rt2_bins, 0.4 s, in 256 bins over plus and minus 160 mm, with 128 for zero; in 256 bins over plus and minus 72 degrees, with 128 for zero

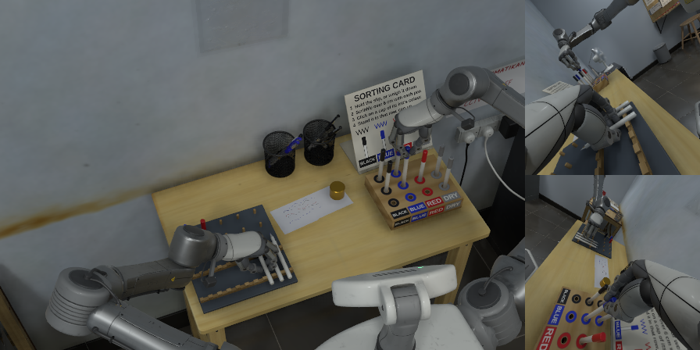R 591 -332 181, 0 0 -100, 34 94 0, 2, tips 17 42 134, 25 58 135, 7 62 135, -11 46 60. L 504 87 27, 0 -31 -95, 1 95 -31, 10, tips 17 -40 133, 26 -66 135, 7 -66 136, -11 -44 72. Base. Camera -451 394 1602, 60 -20 -77, -35 -94 -3

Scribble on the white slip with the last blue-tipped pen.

0 128 128 127 128 128 128 255 128 129 127 128 128 128 128 128 128 128 128 128 128 128 128 128 128 128 201 128 131 128 128 128 128 128 128 128 128 128 128 128 128 128
